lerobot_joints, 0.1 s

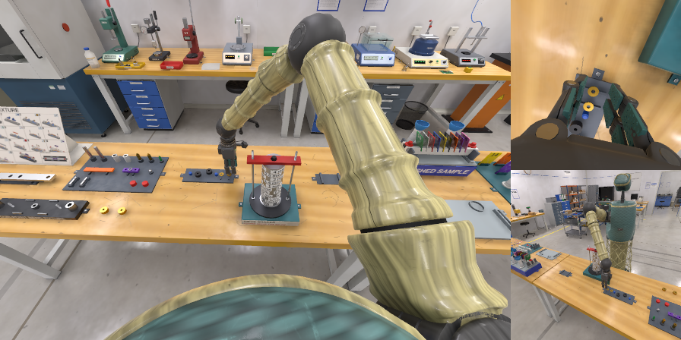R joints 113 7 24 83 -40 -41 143, 835 -90 72, -1 0 -100, -96 29 1, 40. Torso joints 712. Base. Head -15 46. Camera 129 -21 782, 67 -18 -72, -26 -97 0
{"j1.pos": 113.2, "j2.pos": 6.9, "j3.pos": 24.0, "j4.pos": 82.9, "j5.pos": -39.7, "j6.pos": -40.6, "j7.pos": 143.4, "grip.pos": 36, "t1.pos": 712.4, "forward.pos": 0.0, "left.pos": 0.0, "turn_left.pos": 0.0, "pan.pos": -15.1, "tilt.pos": 46.2}

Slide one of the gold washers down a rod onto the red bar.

{"j1.pos": 112.5, "j2.pos": 6.5, "j3.pos": 23.6, "j4.pos": 82.7, "j5.pos": -39.8, "j6.pos": -39.6, "j7.pos": 143.6, "grip.pos": 36, "t1.pos": 712.7, "forward.pos": 0.1, "left.pos": 0.0, "turn_left.pos": 0.0, "pan.pos": -15.1, "tilt.pos": 46.2}
